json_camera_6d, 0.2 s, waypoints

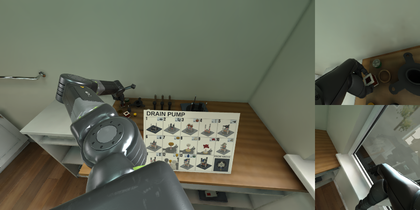R 499 190 48, 0 76 65, 91 -28 32, 96, tips 15 -12 123, 21 106 124, 4 106 125, -13 107 122, -28 104 102. L -268 -19 939, 0 76 65, 42 59 -69, 14, tips 15 -26 124, 15 -67 125, 6 -43 70, -10 -40 62, -21 -40 55. Base. Head 65 41. Camera 1484, 0 -76 -65
{"right": {"position": [0.499, 0.190, 0.048], "rotation": [-0.421, -0.592, 0.687, 0.907, -0.276, 0.318], "gripper": 0.096, "thumb": [0.015, -0.012, 0.123], "index": [0.021, 0.106, 0.124], "middle": [0.004, 0.106, 0.125], "ring": [-0.013, 0.107, 0.122], "little": [-0.028, 0.104, 0.102]}, "left": {"position": [-0.268, -0.019, 0.939], "rotation": [0.907, -0.276, 0.318, 0.421, 0.593, -0.687], "gripper": 0.014, "thumb": [0.015, -0.026, 0.124], "index": [0.015, -0.067, 0.125], "middle": [0.006, -0.043, 0.070], "ring": [-0.010, -0.040, 0.062], "little": [-0.021, -0.040, 0.055]}, "base": [0.000, 0.000, 0.000], "head": [1.136, 0.712]}

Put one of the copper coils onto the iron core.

{"right": {"position": [0.499, 0.190, 0.048], "rotation": [-0.421, -0.593, 0.687, 0.907, -0.276, 0.318], "gripper": 0.096, "thumb": [0.015, -0.012, 0.123], "index": [0.021, 0.106, 0.124], "middle": [0.004, 0.106, 0.125], "ring": [-0.013, 0.107, 0.122], "little": [-0.028, 0.104, 0.102]}, "left": {"position": [-0.262, -0.048, 0.914], "rotation": [0.916, -0.264, 0.302, 0.401, 0.598, -0.694], "gripper": 0.000, "thumb": [0.016, -0.044, 0.119], "index": [0.017, -0.049, 0.120], "middle": [0.006, -0.043, 0.067], "ring": [-0.010, -0.040, 0.059], "little": [-0.020, -0.040, 0.054]}, "base": [0.000, 0.000, 0.000], "head": [1.136, 0.712]}
